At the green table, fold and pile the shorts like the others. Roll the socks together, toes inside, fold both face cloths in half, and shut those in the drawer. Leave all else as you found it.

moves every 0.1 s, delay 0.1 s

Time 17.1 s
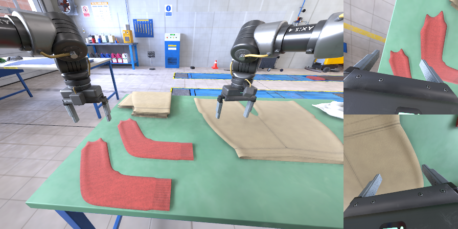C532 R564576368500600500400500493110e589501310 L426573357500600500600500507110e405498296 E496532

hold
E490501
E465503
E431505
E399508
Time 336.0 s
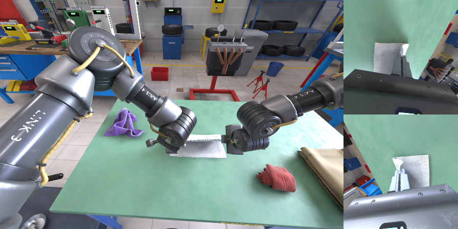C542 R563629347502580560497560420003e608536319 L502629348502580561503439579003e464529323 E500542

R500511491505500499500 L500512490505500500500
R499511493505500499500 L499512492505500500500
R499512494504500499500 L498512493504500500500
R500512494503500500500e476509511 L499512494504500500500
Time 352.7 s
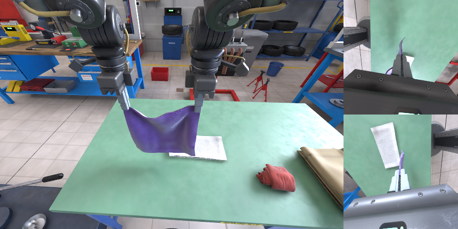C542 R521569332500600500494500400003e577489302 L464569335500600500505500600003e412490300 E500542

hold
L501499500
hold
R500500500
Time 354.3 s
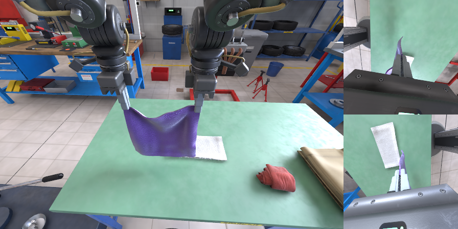C542 R521569332500600500494500400003e577489302 L464569335500600500505500600003e412490300 E500542

hold
hold
hold
hold
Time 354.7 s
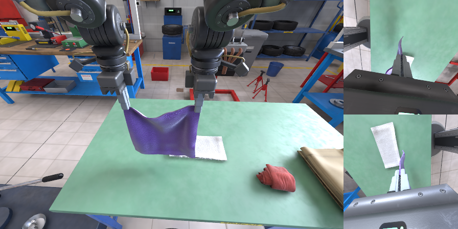C542 R521569332500600500494500400003e577489302 L464569335500600500505500600003e412490300 E500542

hold
hold
hold
hold
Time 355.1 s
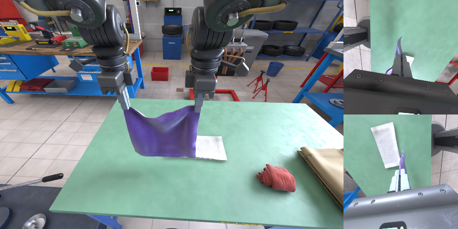C542 R521569332500600500494500400003e577489302 L464569335500600500505500600003e412490300 E500542

hold
hold
hold
hold
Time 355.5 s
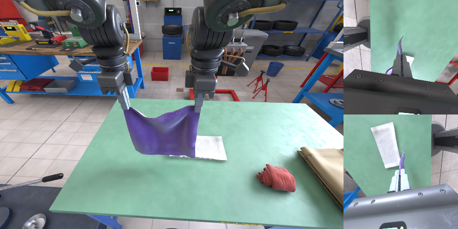C542 R521569332500600500494500400003e577489302 L464569335500600500505500600003e412490300 E500542

hold
hold
hold
hold
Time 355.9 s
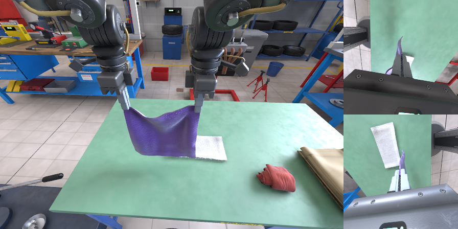C542 R521569332500600500494500400003e577489302 L464569335500600500505500600003e412490300 E500542

hold
hold
B492500498
B479500495
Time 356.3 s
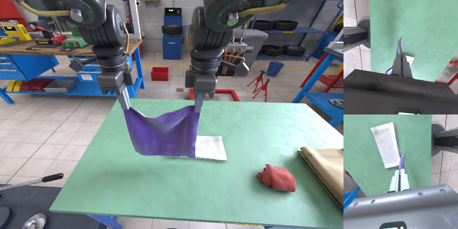C542 R521569332500600500494500400003e577489301 L464569335500600500505500600003e412490299 E500542

B463500492
B451500489
B444501488
B443501487
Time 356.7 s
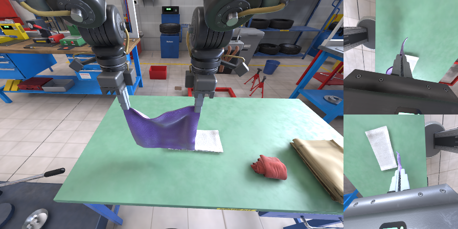C542 R521570332500600499494499400003e577489301 L464569335500600500505500600003e412490299 E500542

B448501489
B459500493
B474500495
B488500498
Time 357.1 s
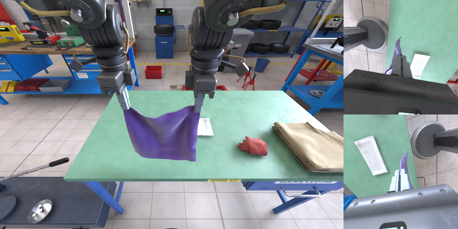C542 R521569332500600500494500400003e577489302 L464568335500600501505499600003e412490300 E500542

hold
hold
hold
hold
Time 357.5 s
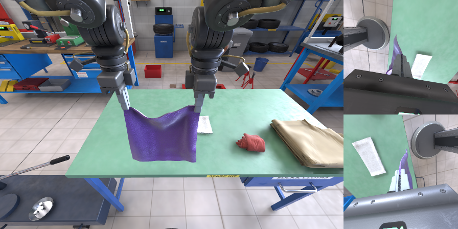C542 R521569332500600500494500400003e577489301 L464569335500600500505500600003e412490299 E500542

hold
hold
hold
hold
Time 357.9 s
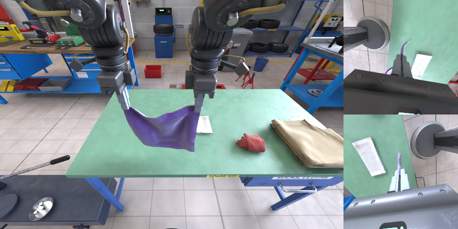C542 R521569332500600500494500400003e577489303 L464569335500600500505500600003e412490300 E500542

R502500500 L502500500
R511502497500500500500 L509500496
R522504496500499500500 L518502493500499500500
R528505496 L523503492500498500500
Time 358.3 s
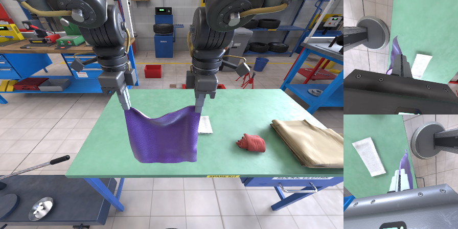C542 R524570331500600500495500400003e582489302 L467569334500600500505500600003e415490301 E500542

R529506496500499500500 L524503493
R528506495500498500500 L523502493500499500500
R527505495 L522503493500499500500
R527505495499499500500e524502492 L522503493500498500500
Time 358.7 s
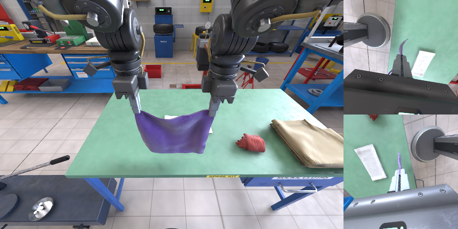C542 R535572330500600500498500400003e592491300 L476570331500600500503500600003e421490303 E500542

R528505496499499500500 L523503493
R528505496500498500500 L523502493500499500500
R526505496 L521502493499499499500
R516503497 L513502495
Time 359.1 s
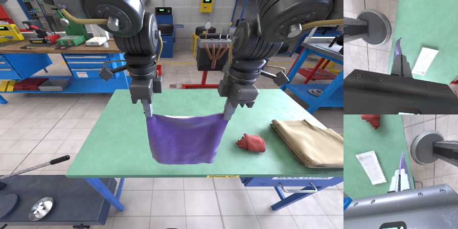C542 R547574328500600500500500400003e602493297 L485571328500600500501500600003e428491304 E500542

L505501498
R499500500
hold
hold
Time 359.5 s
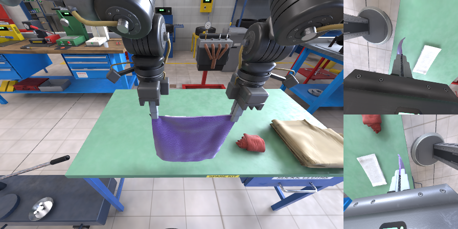C542 R550575328500600500500500400003e604493296 L488572327500600499500501600003e429491305 E500542

R501500499
L500500500
hold
L498500500
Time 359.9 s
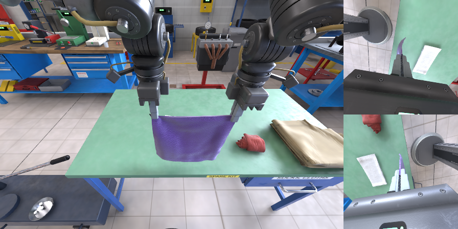C542 R550575328500600500500500400003e603493296 L488572328500600499500501600003e429491305 E500542

hold
hold
hold
hold
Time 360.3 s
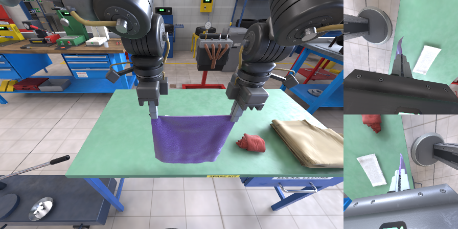C542 R550575328500600500500500400003e604493296 L488572328500600499500501600003e429491305 E500542

hold
hold
hold
hold
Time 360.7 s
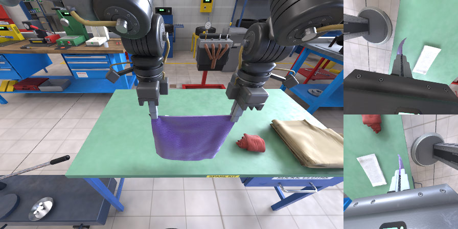C542 R550575328500600500500500400003e604493296 L488572328500600499500501600003e429491305 E500542

hold
hold
hold
hold
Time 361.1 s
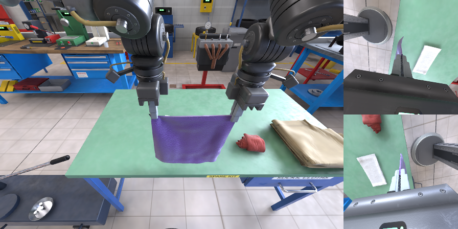C542 R550575328500600500500500400003e603493296 L488572328500600499500501600003e429491305 E500542

hold
hold
hold
hold
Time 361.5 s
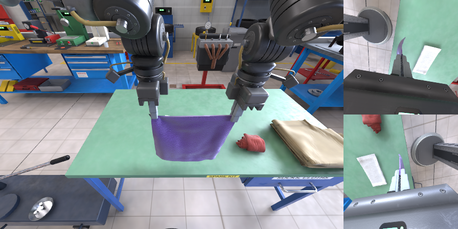C542 R550575328500600500500500400003e603493296 L488572328500600499500501600003e429491305 E500542

hold
hold
hold
hold
